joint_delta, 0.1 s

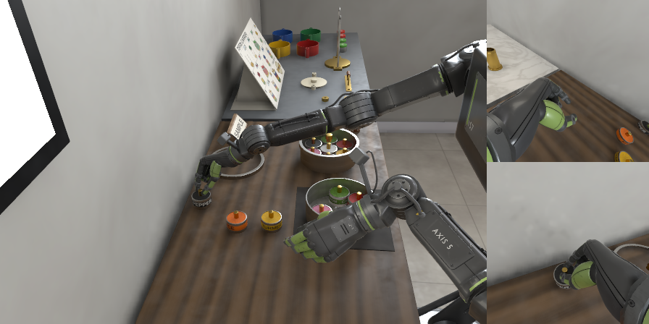R joints 64 3 -52 33 19 -41 88, 772 -86 49, 38 47 -80, 78 -63 1, 2, tips 15 34 125, 16 59 126, 6 44 74, -10 40 66, -22 40 60. L joints 41 65 -49 136 18 -78 134, 491 240 186, 61 -46 -64, -61 -79 -1, 13, tips 15 -27 124, 15 -66 125, 7 -44 74, -10 -40 66, -21 -39 60. Torso joints 463. Base. Camera 466 875 778, 15 -83 -54, -99 -13 -7

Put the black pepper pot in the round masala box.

R500501500501501499499498t500507497i500493497m500500498r500500498l500500499 L500500500500500500500501t500500500i500500500m500500500l500500500 B500500500
